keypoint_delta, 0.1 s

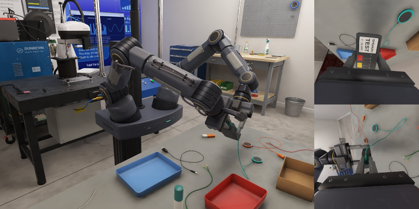R 255 323 710, 51 65 57, -43 76 -48, 13. L 292 376 772, -43 76 -48, 75 0 -67, 60. Base. Camera 503, 0 33 94, 100 0 0

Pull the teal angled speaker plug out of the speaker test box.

R486483484495509494506490506 L502502501493501509507501495 B500500500
